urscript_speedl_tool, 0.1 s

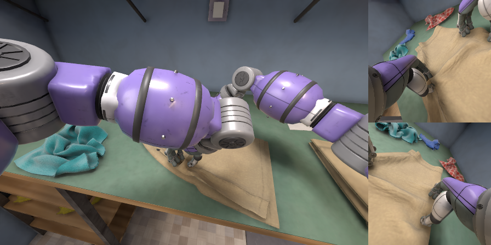R 88 336 465, 0 100 0, -86 0 50, 63, tips 15 9 124, 21 88 125, 4 86 125, -13 86 122. L 8 338 284, 0 100 1, 77 1 -64, 20, tips 16 -36 122, 21 -69 124, 4 -72 124, -13 -69 121. Base. Head -8 35. Camera 354, 0 57 82, 100 0 0

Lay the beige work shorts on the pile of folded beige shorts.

speedl(in_tool([0.001, -0.002, -0.005, 0.00, 0.00, 0.00]), a=5) # right
rq_move(58) # right
set_thumb([0.009, 0.023, 0.001]) # right
set_index([0.000, 0.000, 0.000]) # right
set_middle([-0.001, -0.011, 0.004]) # right
set_ring([-0.001, -0.025, 0.002]) # right
speedl(in_tool([0.000, 0.000, 0.000, 0.00, 0.00, 0.00]), a=5) # left
rq_move(192) # left
set_thumb([-0.003, 0.013, 0.005]) # left
set_index([0.001, -0.012, 0.006]) # left
set_middle([0.000, -0.007, 0.011]) # left
set_ring([0.000, 0.000, 0.000]) # left
set_base([0.000, 0.000, 0.00])
set_head([0.00, 0.00])
